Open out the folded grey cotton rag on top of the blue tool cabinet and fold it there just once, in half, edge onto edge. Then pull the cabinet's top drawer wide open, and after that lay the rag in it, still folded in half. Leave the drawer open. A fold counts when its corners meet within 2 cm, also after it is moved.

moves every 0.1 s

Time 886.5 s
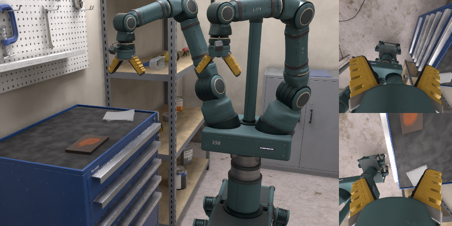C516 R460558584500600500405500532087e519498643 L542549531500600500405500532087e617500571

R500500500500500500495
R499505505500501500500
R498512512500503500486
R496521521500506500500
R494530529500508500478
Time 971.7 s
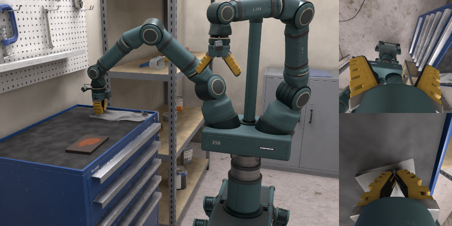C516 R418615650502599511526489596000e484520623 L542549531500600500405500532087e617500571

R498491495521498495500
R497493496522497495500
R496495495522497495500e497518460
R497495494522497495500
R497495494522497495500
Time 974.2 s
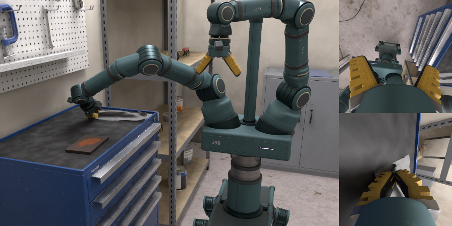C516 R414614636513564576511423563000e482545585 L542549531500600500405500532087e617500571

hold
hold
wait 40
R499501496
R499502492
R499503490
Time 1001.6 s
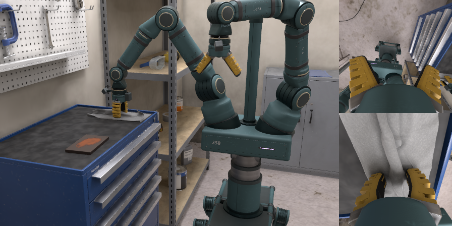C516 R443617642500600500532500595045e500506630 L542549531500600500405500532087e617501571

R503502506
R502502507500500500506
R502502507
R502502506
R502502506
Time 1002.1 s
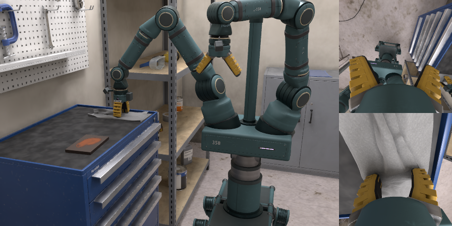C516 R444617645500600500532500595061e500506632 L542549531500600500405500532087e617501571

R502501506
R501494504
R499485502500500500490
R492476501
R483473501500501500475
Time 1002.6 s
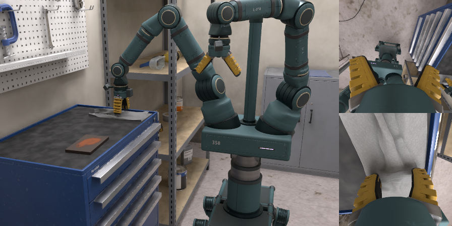C516 R444613647500600500531500595061e503504635 L542549531500600500405500532087e617501571

R471480501
R464490501500502499486
R468495501
R477497502500502500500
R489498501
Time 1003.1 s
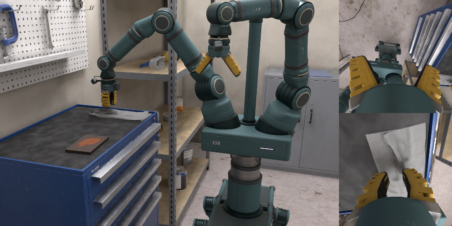C516 R429605648501600500534500594031e496509629 L542549531500600500405500532087e617501571

R496499500
hold
hold
R491502503500499500497
R481506506500498500494
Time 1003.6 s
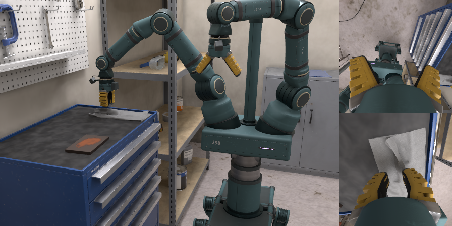C516 R426605648500600500534500594031e494510628 L542549531500600500405500532087e617501571

R471512507500498500500
R468517508500498500500
R477521506
R491522502500499501500
R499517500
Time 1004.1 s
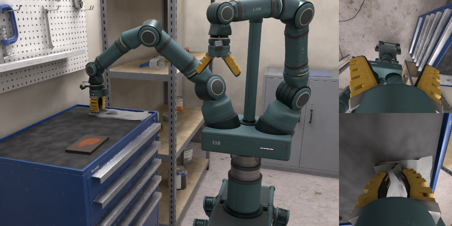C516 R415614651501600500531500595027e482522624 L542549531500600500405500532087e617501571

R501511500500500501506
hold
R500502500
hold
hold
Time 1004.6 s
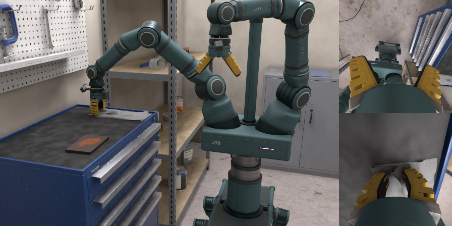C516 R415617651500600500532500595033e481523624 L542549531500600500405500532087e617501571

R500501500500500499497
hold
R500502500500500500500
hold
hold
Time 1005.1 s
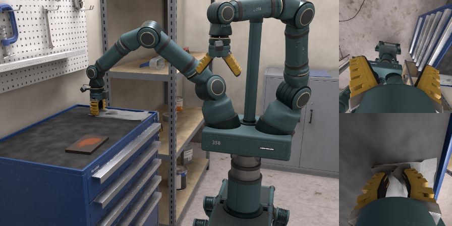C516 R415617651500600500532500595032e481523624 L542549531500600500405500532087e617501571

R500502500500500500507
R501501501
R501501502500500500514
R501502503
R501502504500500499506
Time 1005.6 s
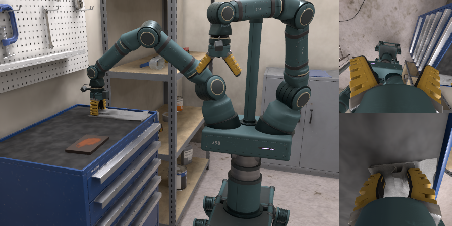C516 R415617652500600500532500595053e481523625 L542549531500600500405500532087e617501571

R502502504
R501502504500500500506
R501502504
R501502503
R501503503
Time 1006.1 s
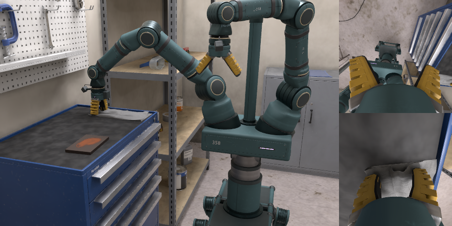C516 R416617654500600500532500595062e481523625 L542549531500600500405500532087e617501571

R501501503
R501493503
R502482501500500500508
R509471499500501500500
R516467498500502500517
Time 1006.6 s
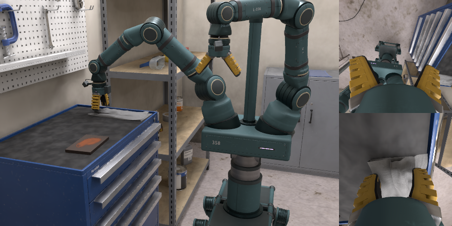C516 R418609654500600500532500595063e484519627 L542549531500600500405500532087e617501571

R520473497500502500500e524478504
R518484498500502500500
R511493498
hold
hold
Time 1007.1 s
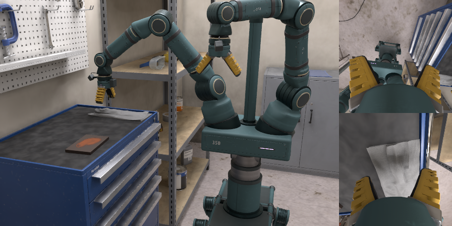C516 R424603654500600500535500594081e493511629 L542549531500600500405500532087e617501571

hold
R494506501500499499484
R488512502500498499464
R484521502500498500500
R483526502500498500500
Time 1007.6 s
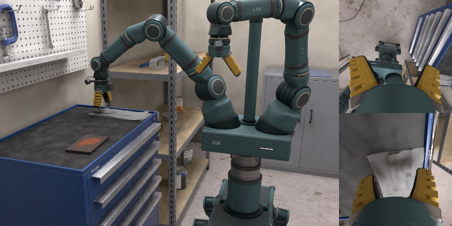C516 R419609654500600500532500595062e488516627 L542549531500600500405500532087e617501571

R489525502
R496519501
R500513500500500501500
R500509500
R499504497500500500497
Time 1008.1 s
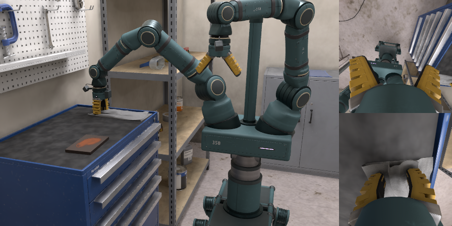C516 R417617655500600500532500595046e482522625 L542549531500600500405500532087e617501571

R498502494
R497502491
R497502490500499500510
R498502492500500500507
R499502496500500500514
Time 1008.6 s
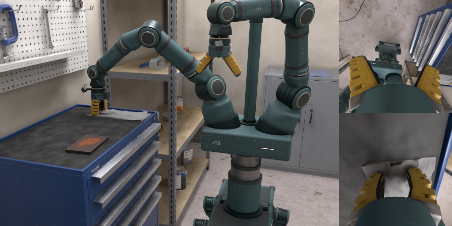C516 R416617651500600500532499595055e482522624 L542549531500600500405500532087e617501571

R500503500
R501502504500500500509
R502503506
R502504506
R502503505
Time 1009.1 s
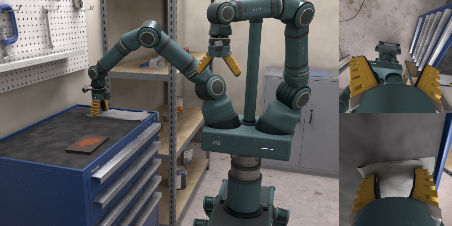C516 R417618653500600500531500595067e481522624 L542549531500600500405500532087e617501571

R502502505500500500497
R501496504
R501489502
R503480500500500500496
R508475498500501500500
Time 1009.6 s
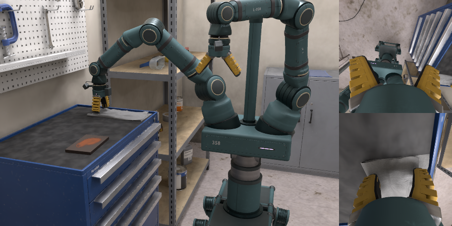C516 R418612654500600500531500595065e484520626 L542549531500600500405500532087e617501571

R514474496500502500500
R519478494500502500500
R519484494500502500500
R514490496
R507495498
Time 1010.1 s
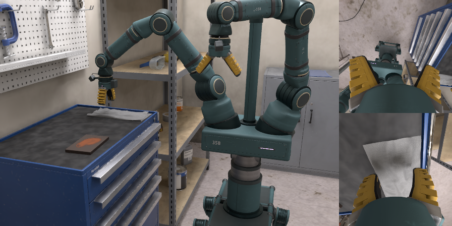C516 R426603652500600500534500594065e494510629 L542549531500600500405500532087e617501571

R502499499
hold
hold
R501507498500499500494
R502515496500498500488
R502523495500498500500
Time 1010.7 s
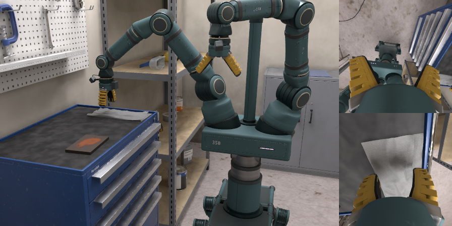C516 R427606651500600500533500594065e494511628 L542549531500600500405500532087e617501571

R502526496500498500500
R501524497
R500518499
R500512500
R501508500500500500506
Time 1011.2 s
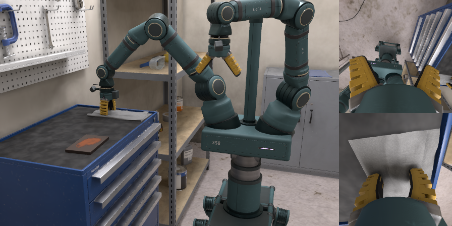C516 R427616650500600500532500595054e489515626 L542549531500600500405500532087e617501571

hold
hold
R499502500
R499502500500500500497
hold
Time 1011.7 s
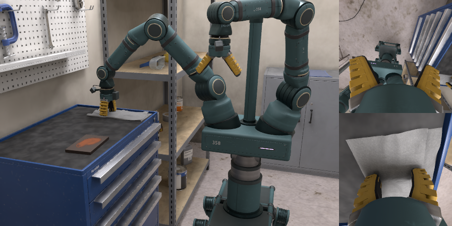C516 R427617650500600500531500595061e488515626 L542549531500600500405500532087e617501571

hold
hold
R500502501500500500506
R501502502
R501503504
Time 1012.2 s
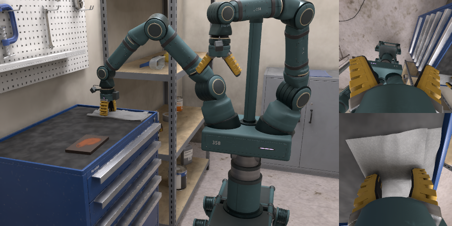C516 R427617650500600500531500595060e489515626 L542549531500600500405500532087e617501571

R502504506
R502503506
R501496503
R500488502
R499477501
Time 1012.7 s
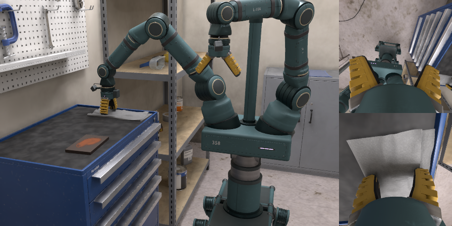C516 R428614652500600500531500595067e490514627 L542549531500600500405500532087e617501571

R499472501500501500503
R498475503500502500500
R497483504500503500500
R497491503
hold
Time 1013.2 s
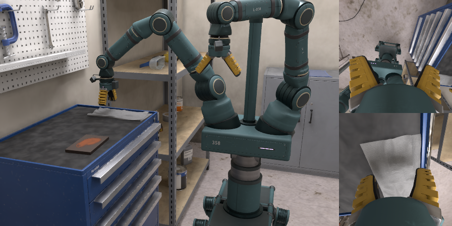C516 R427605653500600500534500594071e494510630 L542549531500600500405500532087e617501571

hold
hold
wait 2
R500501501500494500497
R499501503500486500500
R499501505500477500500
